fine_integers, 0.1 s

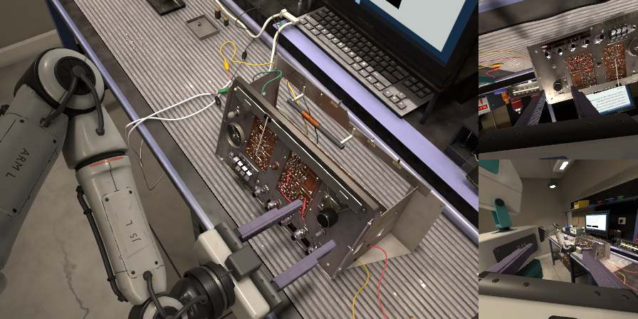R 350 -67 400, -41 91 -7, 89 38 -27, 128. L 370 541 154, 64 74 -22, -73 67 14, 66. Camera 328 219 748, -12 58 -81, 98 21 0
35049,-6688,40039,-11007,-12720,-6639,12800,36953,54129,15368,-6460,17380,7140,6575

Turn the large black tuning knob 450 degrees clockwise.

35042,-6690,40043,-11010,-12719,-6641,12800,37509,54809,14866,-6448,17376,7147,4075
